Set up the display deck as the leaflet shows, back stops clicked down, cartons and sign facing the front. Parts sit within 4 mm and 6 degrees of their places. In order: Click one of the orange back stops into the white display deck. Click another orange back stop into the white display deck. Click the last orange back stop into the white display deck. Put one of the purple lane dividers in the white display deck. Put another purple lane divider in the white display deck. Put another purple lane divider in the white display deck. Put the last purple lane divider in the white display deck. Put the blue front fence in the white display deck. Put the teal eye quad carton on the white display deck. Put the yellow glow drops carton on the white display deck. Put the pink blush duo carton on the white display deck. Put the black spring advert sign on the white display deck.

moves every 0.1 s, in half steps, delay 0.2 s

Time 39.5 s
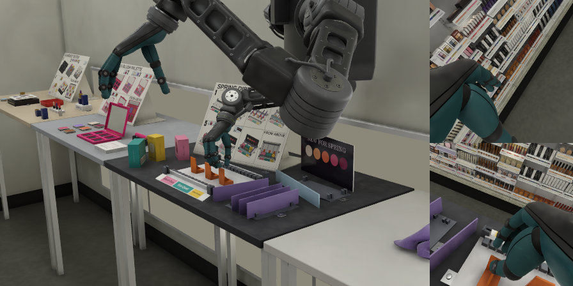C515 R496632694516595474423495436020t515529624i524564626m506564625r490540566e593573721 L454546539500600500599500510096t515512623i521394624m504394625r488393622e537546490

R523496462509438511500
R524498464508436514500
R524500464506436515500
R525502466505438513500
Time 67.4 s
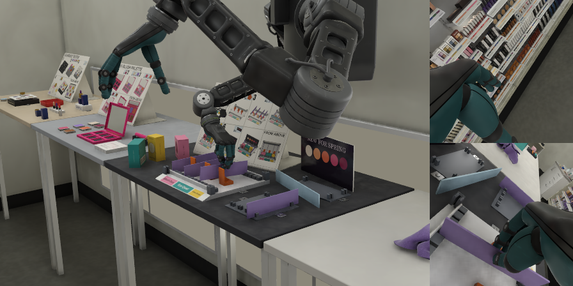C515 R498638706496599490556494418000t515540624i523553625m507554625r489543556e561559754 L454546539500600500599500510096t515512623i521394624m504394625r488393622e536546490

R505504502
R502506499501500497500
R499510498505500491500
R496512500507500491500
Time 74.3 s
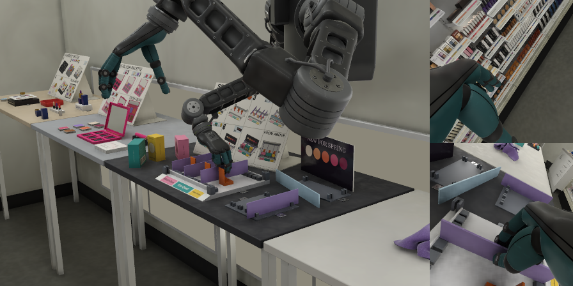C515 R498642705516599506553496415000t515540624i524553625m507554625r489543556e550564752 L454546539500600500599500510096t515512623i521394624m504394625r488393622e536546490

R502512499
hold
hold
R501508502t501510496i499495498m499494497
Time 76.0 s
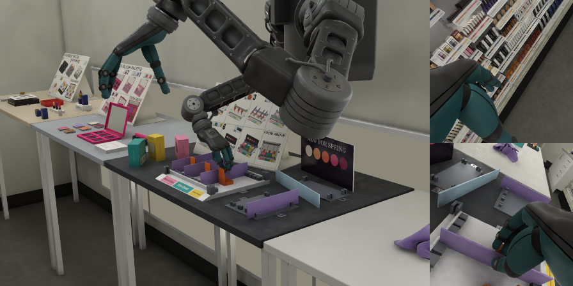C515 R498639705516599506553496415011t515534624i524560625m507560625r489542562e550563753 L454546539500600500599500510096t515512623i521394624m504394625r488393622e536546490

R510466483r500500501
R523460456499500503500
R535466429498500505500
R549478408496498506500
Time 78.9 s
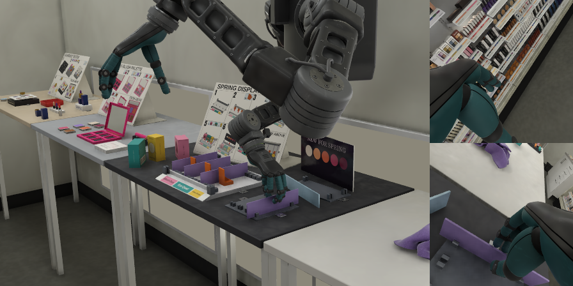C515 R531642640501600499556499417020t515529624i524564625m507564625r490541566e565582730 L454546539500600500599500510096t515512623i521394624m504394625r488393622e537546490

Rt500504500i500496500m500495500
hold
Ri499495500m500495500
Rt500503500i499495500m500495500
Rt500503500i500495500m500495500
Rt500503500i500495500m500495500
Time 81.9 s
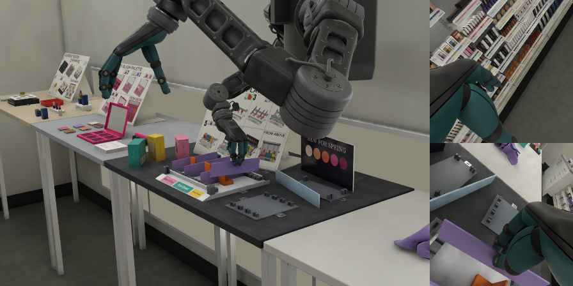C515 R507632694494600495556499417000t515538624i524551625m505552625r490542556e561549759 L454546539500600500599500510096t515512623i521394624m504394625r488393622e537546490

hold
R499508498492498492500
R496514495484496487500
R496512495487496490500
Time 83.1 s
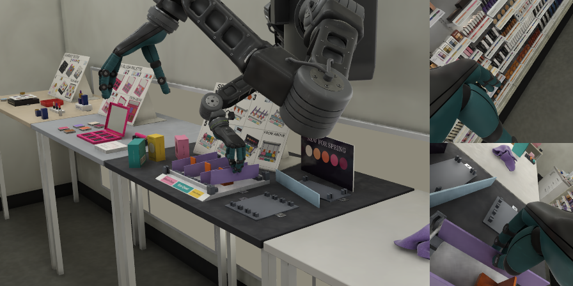C515 R507637693500599488557490419000t515538624i524551625m505552625r490542556e558554757 L454546539500600500599500510096t515512623i521394624m504394625r488393622e537546490

Rt500513496i498493497r499501499
R501500502
R503502503
R507506506
hold
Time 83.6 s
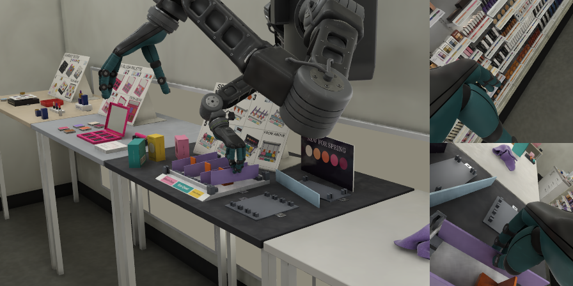C515 R507637693500599488557490419000t514538624i523551625m505552625r489543556e558554757 L454546539500600500599500510096t515512623i521394624m504394625r488393622e537546490

R501504502
R500508500502500495500
R497512499507500491500
R497512497507500491500
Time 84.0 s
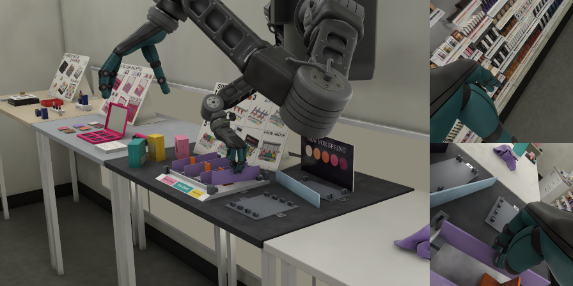C515 R507638694500599488557490419000t514538624i523551625m505552625r489543555e559554757 L454546539500600500599500510096t515512623i521394624m504394625r488393622e537546490

R497510497504500494500
R499506498503500497500
hold
hold
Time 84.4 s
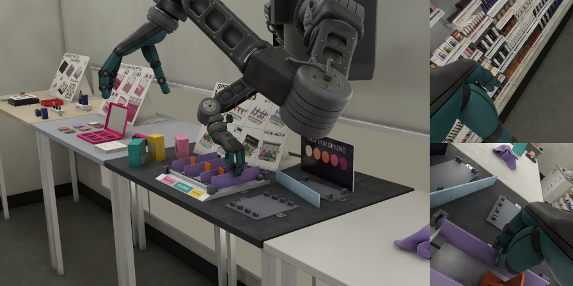C515 R507640693506599492557490418000t514538624i523551625m505552625r489543555e556557756 L454546539500600500599500510096t515512623i521394624m504394625r488393622e537546490

Rt501509497i499495498m500495497
Rt500503499i500498499m500498499
Rt500499500i500501500m500501500
Rt500497500i500503500m500503500
Rt500495500i500505500m500505500
R500500500t501492500i500510500m500511500r500498504
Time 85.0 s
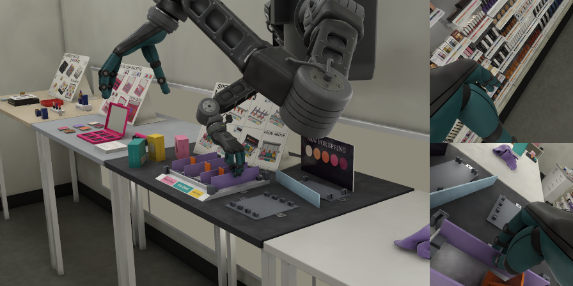C515 R507640693506600493557490418000t514537624i524552625m506552626r489543555e555557756 L454546539500600500599500510096t515512623i521394624m504394625r488393622e537546490

Rt501496500i500508500m500508500r501497506
Rr501498507
Rm501501500r500499506
Rr500500504
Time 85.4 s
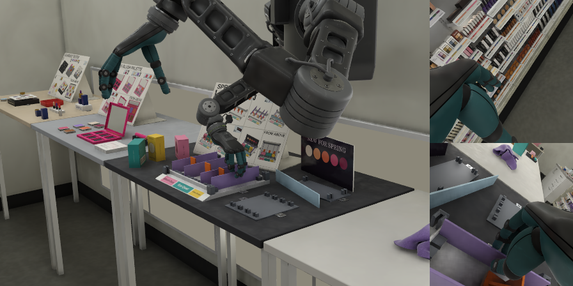C515 R507641693506600493557490418016t515530624i524561625m506562625r490541559e555557756 L454546539500600500599500510096t515512623i521394624m504394625r488393622e537546490

Rr500500503
hold
hold
R507480495498498501500t500498500i500502500m500502500
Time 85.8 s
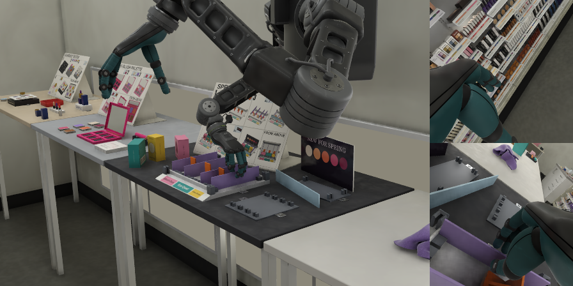C515 R507641693506600493557490418017t515531624i524562625m507563625r490540566e555557756 L454546539500600500599500510096t515512623i521394624m504394625r488393622e537546490

R518460486498492501500
R546454464498480505500i500502500
R572462440495470509500
R590474424491462510500
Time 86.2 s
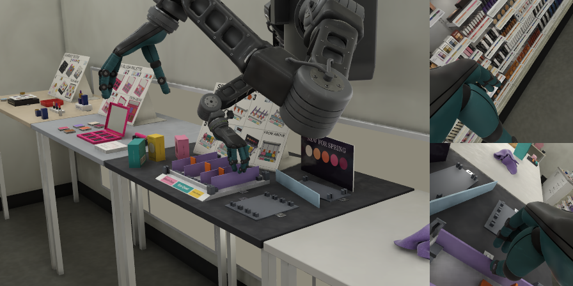C515 R509635691506600492560490421020t515529624i524564625m507564625r490540566e556555757 L454546539500600500599500510096t515512623i521394624m504394625r488393622e537546490

R596486419489458511500
R598490418489458511500
R600492417489458511500
R598492418489458509500
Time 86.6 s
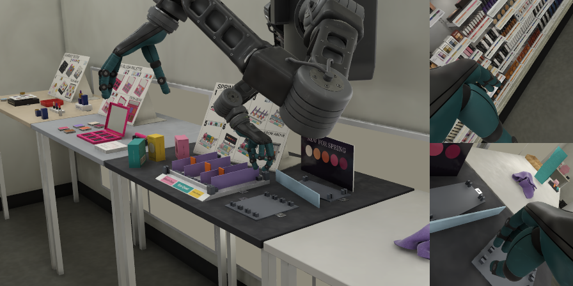C515 R528630675500599487580492441021t515529624i524565625m507565625r490540566e558553758 L454546539500600500599500510096t515512623i521394624m504394625r488393622e537546490

R598492418486458508500e530558453
R598492418485458506500e536562446
R598494418487458505500e533562439
R595494417486458504500e528560432
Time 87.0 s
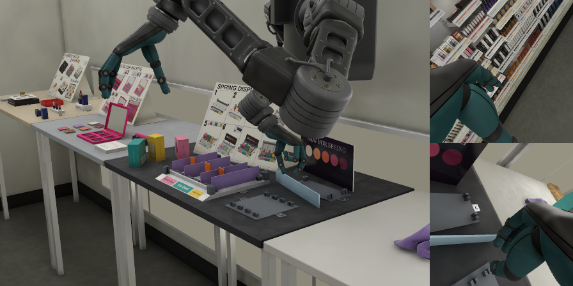C515 R549629657498598478595495469021t515529624i524565625m507565625r490540566e562563751 L454546539500600500599500510096t515512623i521394624m504394625r488393622e537546490

R595494417484458504500e528556428
R598492418484458502500e527554424
R597492421486458502500e523550419
R593492420485458500500e519546416
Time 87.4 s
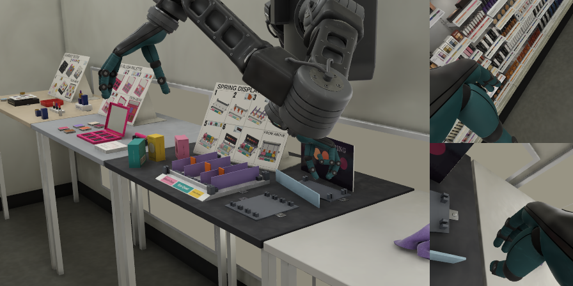C515 R569627639503595468600497500021t515529624i524565625m507565625r490540566e569576737 L454546539500600500599500510096t515512623i521394624m504394625r488393622e537546490

R586494425487460499500e516538418
R567496442490470498500e511528433
R545496462493480499500
R523498482
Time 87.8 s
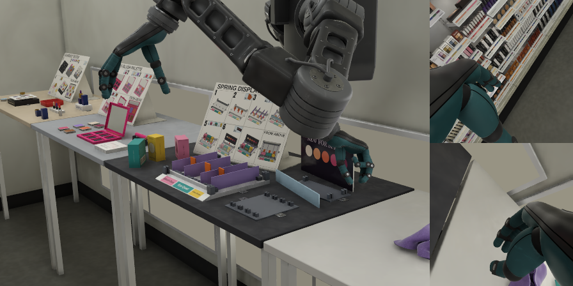C515 R588626622512591461596499529021t515529624i524565625m507565625r490540566e573585719 L454546539500600500599500510096t515512623i521394624m504394625r488393622e536546490

hold
R500500500499500498500
hold
hold
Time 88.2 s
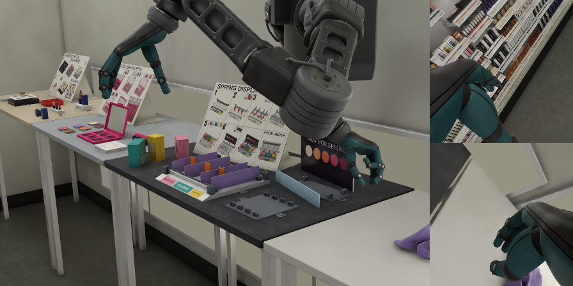C515 R593625619515590460594500535021t515529624i524565625m507565625r490540566e574588713 L454546539500600500599500510096t515512623i521394624m504394625r488393622e537546490

hold
Re516494498
Re528490495
hold
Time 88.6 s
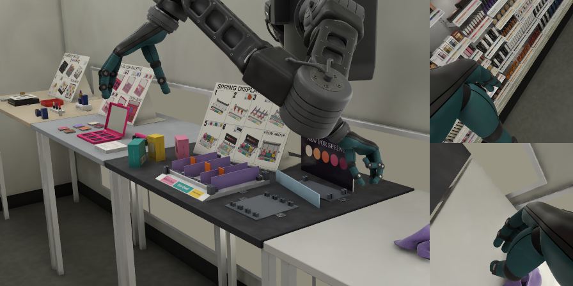C515 R592625619516590460594499535021t515529624i524565625m507565625r490540566e574588713 L454546539500600500599500510096t515512623i521394624m504394625r488393622e537546490

hold
R500500500
hold
hold
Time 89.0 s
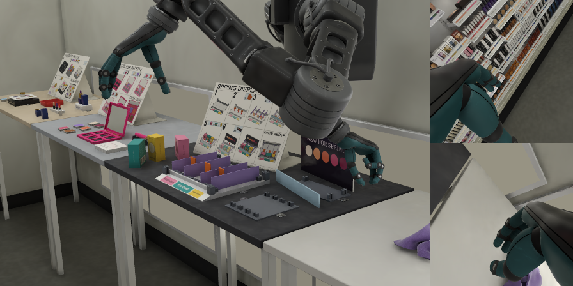C515 R592625619516590460594499535021t515529624i524565625m507565625r490540566e577586713 L454546539500600500599500510096t515512623i521394624m504394625r488393622e537546490

hold
R500478506503500501500
R499460518505500502500
R500466552515500505500e509484527
R497486588526500511500e505476550
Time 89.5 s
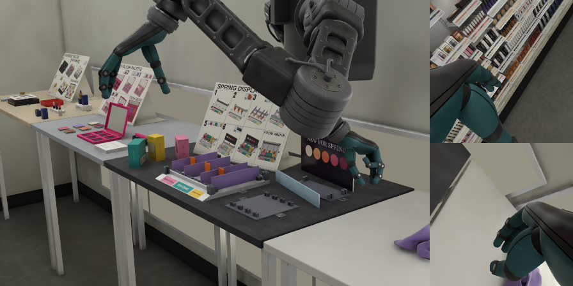C515 R593624619515591461594499535021t515529624i524565625m507565625r490540566e578586713 L454546539500600500599500510096t515512623i521394624m504394625r488393622e537546490

R494502611533500512500e496470564
R487516614536500513500e488468566
R472524611538500514500e483472559
R461526605538500514500e479478548
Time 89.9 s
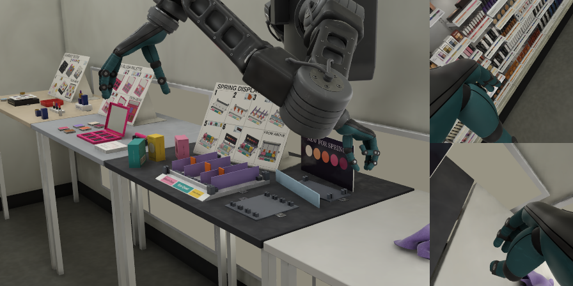C515 R592620636510596476594499535021t515529624i524565625m507565625r490540566e578582722 L454546539500600500600500510096t515512623i521394624m504394625r488393622e537546490

R453522585534500514500e478488531
R449520565531500511500e463502520
R445520551528500510500e411520515
R440520544526500511500e369526513
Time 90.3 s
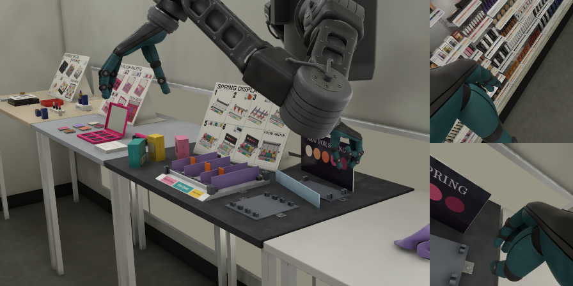C515 R585625658500600501594499534021t515529624i524565625m507565625r490540566e574577733 L454546539500600500599500510096t515512623i521394624m504394625r488393622e537546490

R433518541525500509500e360520506
R431518537525500507500e374508500
R424524536525500509500e386500496
R416530537528500510500e393494492
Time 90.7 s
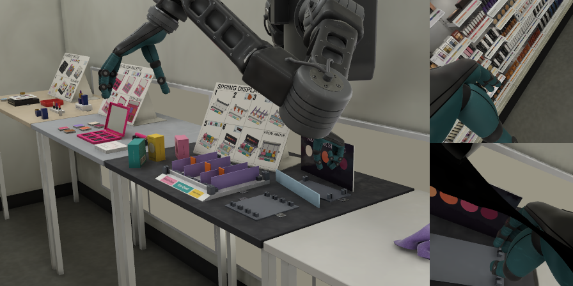C515 R572629669493598520594500534021t515529624i524565625m507565625r490540566e551581735 L454546539500600500599500510096t515512623i521394624m504394625r488393622e536546490

R430536529523502508500e417492489
R458536518512502504500e446492490
R485526506505500502500e474498494
R496512502
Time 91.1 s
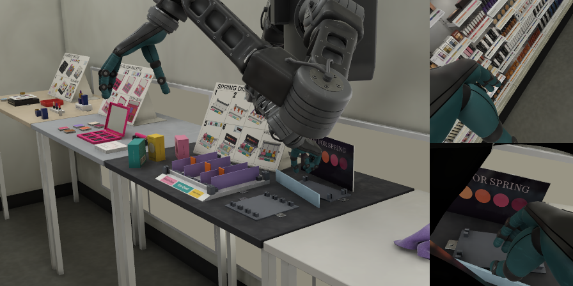C515 R556635677487592538594500534021t515529624i524565625m507565625r490540566e530580734 L454546539500600500599500510096t515512623i521394624m504394625r488393622e536546490

hold
hold
R498516496e489500494
R495532493e475500487
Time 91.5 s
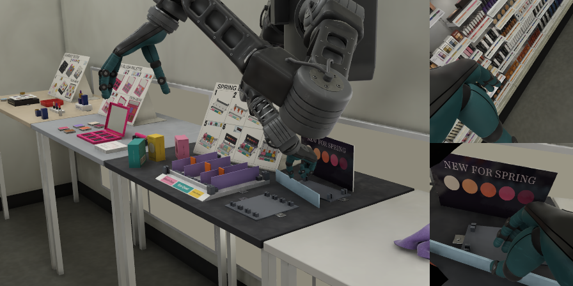C515 R554638678486591540594500534021t515529624i524565625m507565625r490540566e526580733 L454546539500600500599500510096t515512623i521394624m504394625r488393622e536546490

R495538493e468500485
R499532498e471498488
R501520502e482498494
hold
